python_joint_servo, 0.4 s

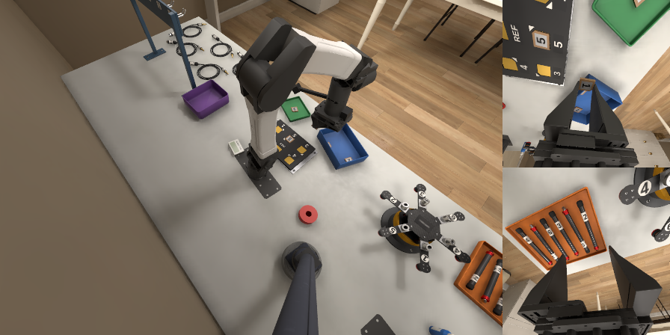R joints 0 22 78 77 89 2, 398 -294 120, 4 2 -100, 4 100 2, 75. L joints 3 -4 119 61 84 -76, 317 313 71, 7 -11 -99, 98 19 5, 24. Camera -125 53 625, 25 38 -89, 84 -55 0
right.servo_j([0.000, 0.386, 1.361, 1.350, 1.549, 0.043])
right.gripper.move(0.075)
left.servo_j([0.048, -0.076, 2.083, 1.059, 1.468, -1.333])
left.gripper.move(0.024)

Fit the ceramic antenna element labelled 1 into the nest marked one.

left.servo_j([-0.224, -0.326, 2.325, 1.059, 1.511, -1.593])
left.gripper.move(0.021)
